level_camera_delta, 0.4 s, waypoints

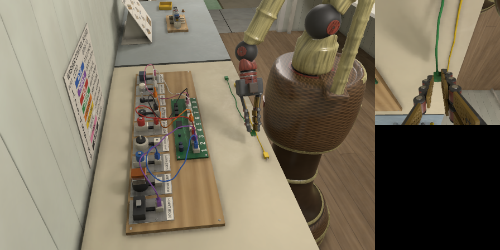R 235 733 921, 10 85 -51, 98 0 19, 16. Base. Camera 807, -1 62 79, 100 1 0

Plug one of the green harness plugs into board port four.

R485465525539466506484 B500500500
